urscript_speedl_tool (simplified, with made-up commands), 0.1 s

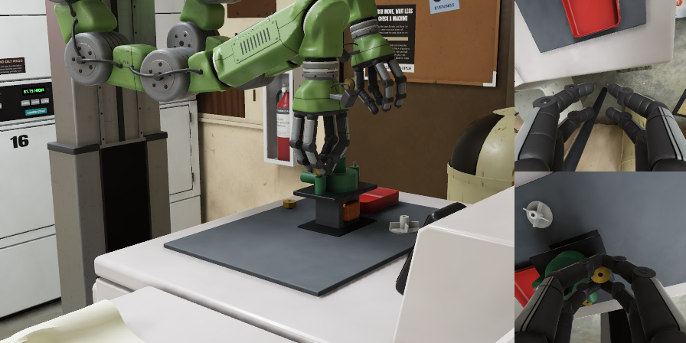R 103 252 1162, 0 100 -1, -85 -1 -52, 0, tips 19 -2 145, 18 5 146, -18 6 146, -18 -5 146. L 270 189 1471, 26 95 -16, -50 27 82, 16, tips 18 16 147, 18 -16 147, -18 -16 147, -18 16 147. Base. Camera 378, 0 22 98, 100 2 0

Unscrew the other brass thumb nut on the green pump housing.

right: speedl(in_tool([0.000, 0.000, 0.000, 0.00, 0.00, 0.00]), a=5)
right: rq_move(255)
right: set_thumb([0.000, 0.000, 0.000])
right: set_index([0.000, 0.000, 0.000])
right: set_middle([0.000, 0.000, 0.000])
right: set_ring([0.000, 0.000, 0.000])
left: speedl(in_tool([0.000, 0.000, 0.000, 0.00, 0.00, 0.00]), a=5)
left: rq_move(222)
left: set_thumb([0.000, 0.000, 0.000])
left: set_index([0.000, 0.000, 0.000])
left: set_middle([0.000, 0.000, 0.000])
left: set_ring([0.000, 0.000, 0.000])
set_base([0.000, 0.000, 0.00])
